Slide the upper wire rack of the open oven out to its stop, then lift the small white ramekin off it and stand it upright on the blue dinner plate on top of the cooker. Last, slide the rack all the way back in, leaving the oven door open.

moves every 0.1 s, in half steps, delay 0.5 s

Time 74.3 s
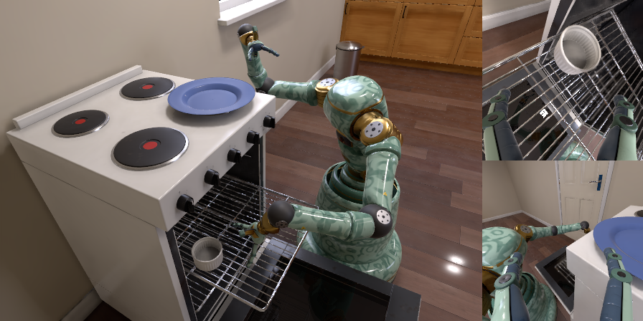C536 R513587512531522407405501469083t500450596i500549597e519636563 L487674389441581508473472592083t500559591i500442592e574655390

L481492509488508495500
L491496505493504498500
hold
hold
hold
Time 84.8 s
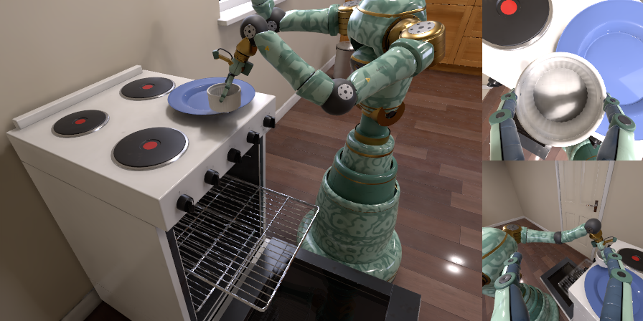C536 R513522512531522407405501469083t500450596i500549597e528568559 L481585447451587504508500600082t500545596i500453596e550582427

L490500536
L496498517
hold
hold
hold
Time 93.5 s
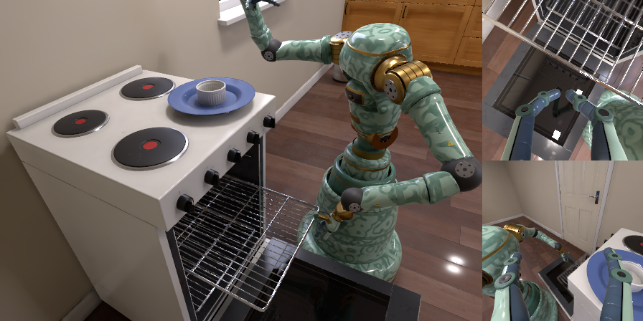C536 R513550512531522407405501469083t500450596i500549597e524598559 L546687402454589504509500600005t500509596i500493597e624625394

R501500501
L499504501
L490520501
L480536502
L474540504
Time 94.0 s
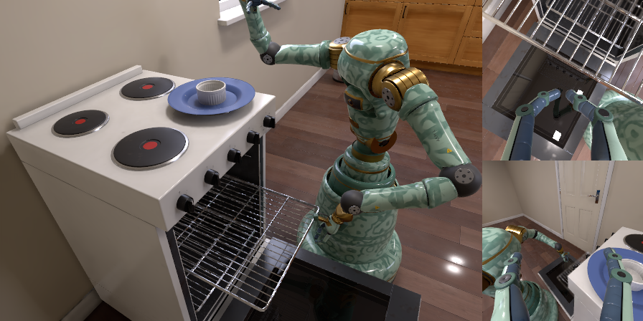C536 R513550512531522407405501469083t500450596i500549597e524599558 L546688402453588504509501600005t500509596i500493597e625628395

L473534508
L474520513
L474508516
L468500518
L459498526
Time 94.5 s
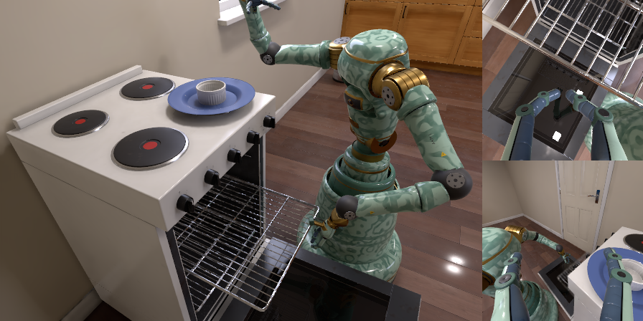C536 R513550512531522407405501469083t500450596i500549597e524599558 L542695402453588504508500600005t500509596i500493597e621634398

L444498534500500500500
L431498543
L424498547
L421498547
L422498548t500502501
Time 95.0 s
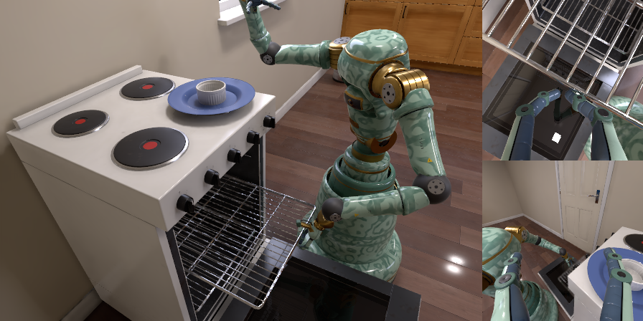C536 R513550512531522407405501469083t500450596i500549597e524599558 L533698407453588503509501600004t500508596i500493597e613642403

L422498548
L422498548t500503501
L422498548
L424498547
L428498543t500504502
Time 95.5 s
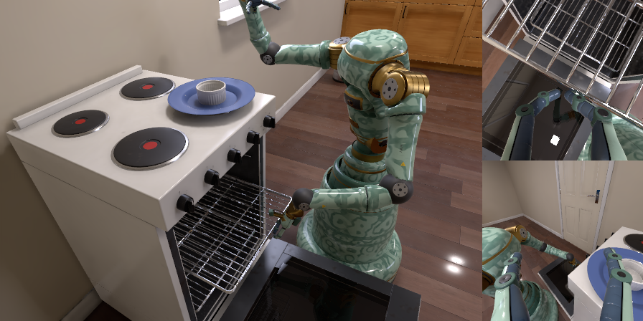C536 R513550512531522407405501469083t500450596i500549597e524599558 L512698419454589503508501600003t500507596i500493597e594649413

L441498536
L457496527
L473496518500502500500
L484498512t500502500
L488498508
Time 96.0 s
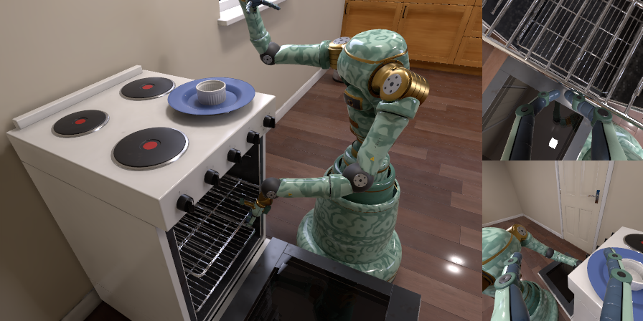C536 R513550512531521407405501469083t500450596i500549597e524599558 L490698432454589503508501600004t500507596i500493597e573647427

L491498505
hold
L496496501t500503501
hold
hold
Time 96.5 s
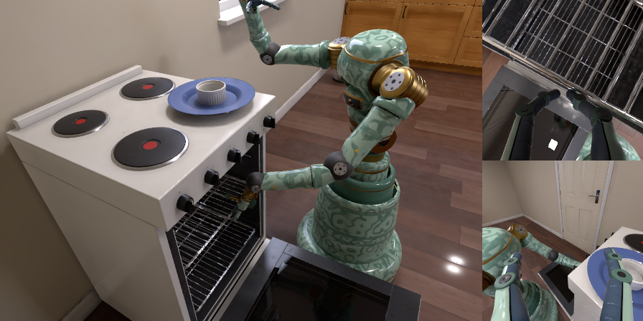C536 R513550512531521407405501469083t500450596i500549597e524599558 L482698437454589504509501600005t500508596i500493597e564643433

L512492492501498501500t500504502
L529486482t500511502i500494500
L551480470t500520500i500482500e554522452
L564472464t500527499i500471500e564518443
L572466460t500523499i500473500
L570462459
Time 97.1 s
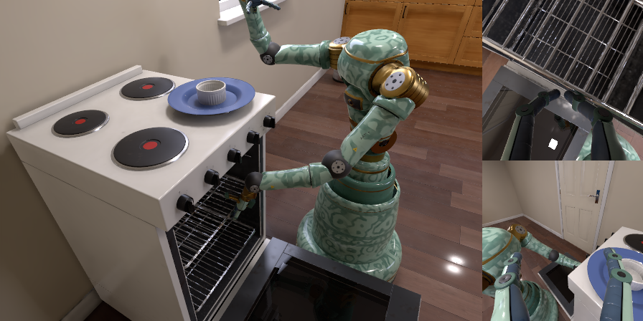C536 R513550512531521407405501469083t500450596i500549597e524599558 L482698437454589504509500600004t500507596i500493597e564643432

L564464461
L557468468
L545474476
L531482483
L516490491
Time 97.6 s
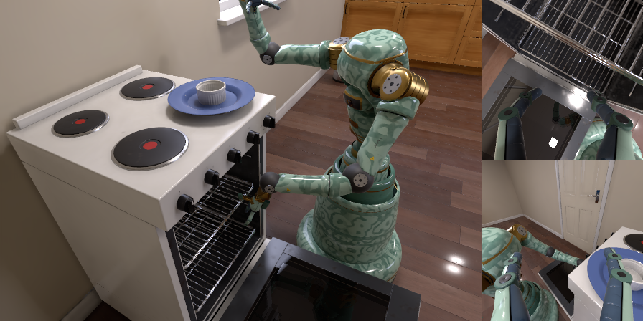C536 R513550512531521407405501469083t500450596i500549597e524599558 L497691428454589504509500600062t500538597i500465598e582648418

hold
hold
hold
hold
hold
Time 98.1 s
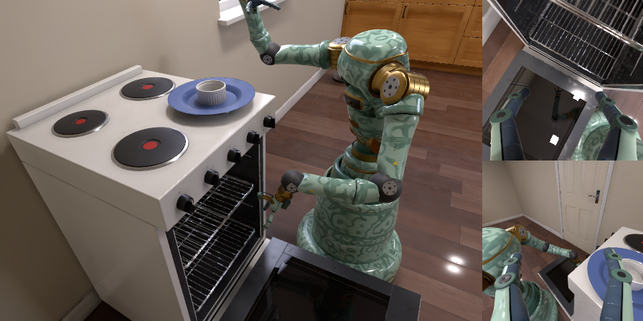C536 R513550512531521407405501469083t500450596i500549597e524599558 L509684421454589504509500600070t500541596i500460597e592647411

hold
hold
hold
hold
hold
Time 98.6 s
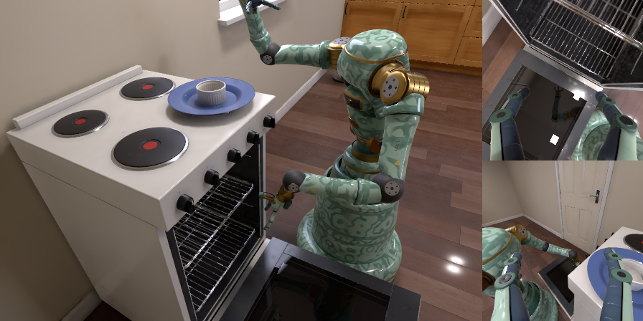C536 R513550512531521407405501469083t500450596i500549597e524599558 L509684421454589504509500600070t500541596i500460597e592647411

hold
hold
hold
hold
hold
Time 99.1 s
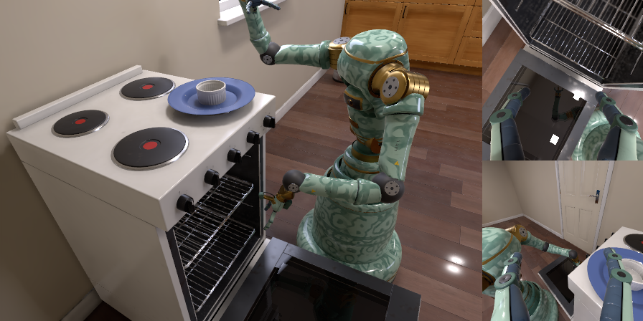C536 R513550512531521407405501469083t500450596i500549597e524599558 L509684421454589504509500600070t500541596i500460597e592647411

done
